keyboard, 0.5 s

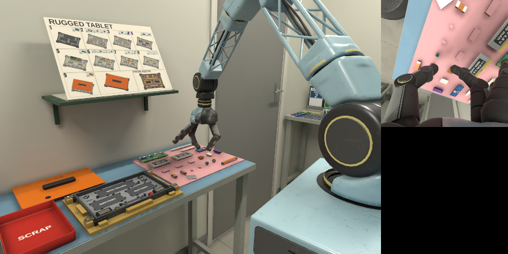R 56 369 1085, -2 100 0, -92 -2 39, 28, tips 0 -27 176, 30 125 157, 0 25 178, -30 125 157. Base. Camera 461, 0 25 97, 100 0 0

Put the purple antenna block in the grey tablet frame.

> d54 f5 w90 e18
